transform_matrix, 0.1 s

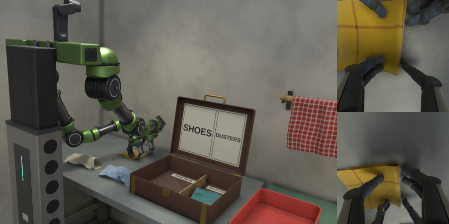R 664 3 803, -12 3 -99, -5 -100 -3, 38, tips 0 -28 145, 12 27 147, -12 27 146. L 564 8 803, 15 5 -99, -6 -100 -6, 38, tips 0 28 145, 12 -27 147, -12 -27 147. Base. Camera -778 -1177 1532, 80 56 -23, 58 -81 5
right matrix: 0.991 -0.052 -0.124 0.664 -0.048 -0.998 0.034 0.003 -0.125 -0.028 -0.992 0.803; gripper: 0.038; thumb: 0.000 -0.028 0.145; index: 0.012 0.027 0.147; middle: -0.012 0.027 0.146
left matrix: 0.986 -0.059 0.153 0.564 -0.067 -0.997 0.049 0.008 0.150 -0.059 -0.987 0.803; gripper: 0.038; thumb: 0.000 0.028 0.145; index: 0.012 -0.027 0.147; middle: -0.012 -0.027 0.147
base: 0.000 0.000 0.000

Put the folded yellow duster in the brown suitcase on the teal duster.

right matrix: 0.991 -0.052 -0.124 0.665 -0.049 -0.998 0.034 0.004 -0.125 -0.028 -0.992 0.801
left matrix: 0.986 -0.059 0.153 0.564 -0.067 -0.997 0.049 0.008 0.150 -0.059 -0.987 0.801; thumb: 0.000 0.028 0.146
